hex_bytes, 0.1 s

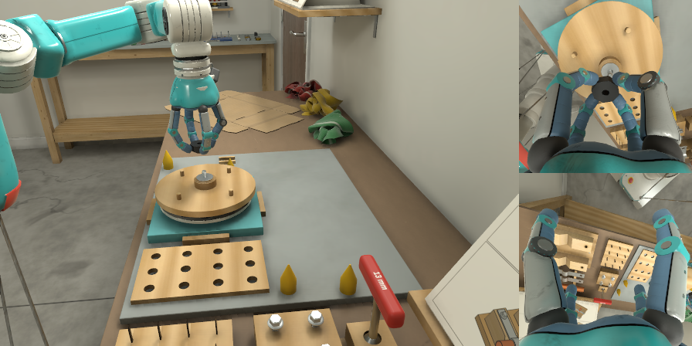R -269 105 202, 0 100 0, 40 0 92, 126, tips 0 -73 123, 72 0 123, 0 72 123, -72 0 123. L -116 277 678, 0 100 0, 88 0 48, 28, tips 0 21 122, 20 0 122, 0 -21 122, -21 0 122. Base. Camera 425, -1 45 89, 100 2 0

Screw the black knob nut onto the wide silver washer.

8008008008008008000008008008008008008008008008008008008007D67FF7FD7FF7FF7CBE4F800800800800800800800800800800800800800800800
